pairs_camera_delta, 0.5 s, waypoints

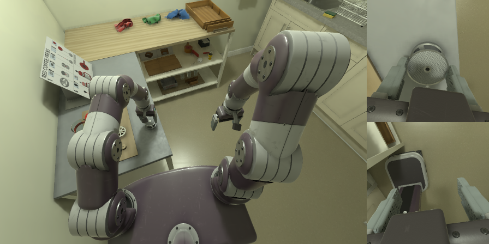R 187 13 685, 0 53 85, 98 -19 12, 94. L -200 -11 878, 0 53 85, 100 1 -1, 66. Base. Camera 795, 0 -53 -85

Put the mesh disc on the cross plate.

R: position x=+0 y=+0 z=+0 | L: position x=+0 y=+4 z=+7 rotation rx=+0.2 ry=+0.1 rz=-0.1 grip=-10 | base forward=+0 left=+0 turn_left=-0.1
